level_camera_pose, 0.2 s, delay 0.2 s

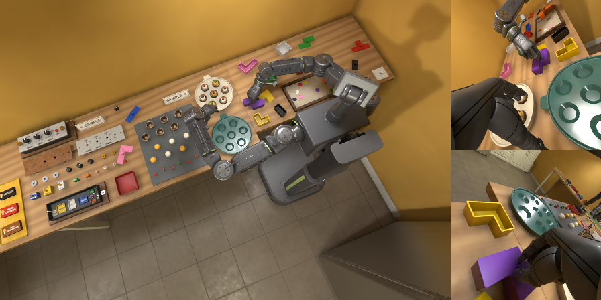R 107 1305 682, 0 100 0, -61 0 -79, 8, tips 13 29 105, 18 50 106, 3 49 106, -7 27 56, -16 28 53. L -135 1203 535, 0 100 0, -62 0 -78, 81, tips 13 10 103, 18 -89 104, 3 -90 105, -11 -90 102, -24 -88 86. Base. Camera 2175, -5 96 28, 100 5 0
R527826420500600500439500421008t500500500i500500500m500500500r500500500l500500500 L466801384500600500438500422081t500500500i500500500m500500500r500500500l500500500 B500500500

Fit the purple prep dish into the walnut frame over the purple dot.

R527824420500600500439500421000t500507498m501493496l501500500
